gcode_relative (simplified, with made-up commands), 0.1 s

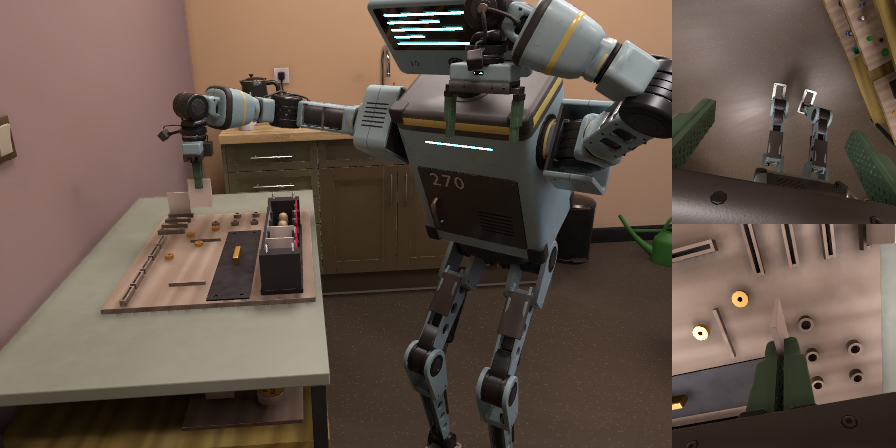R 440 -629 146, 1 -1 -100, -73 -68 0, 3. L 401 161 353, 0 0 -100, 0 -100 0, 110. Base. Camera 1320 579 546, -72 -60 -34, -63 78 -3

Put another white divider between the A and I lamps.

T1 G91 G1 X-2.1 Y23.1 Z5.2 A0.0 B0.0 C0.0 S0.0
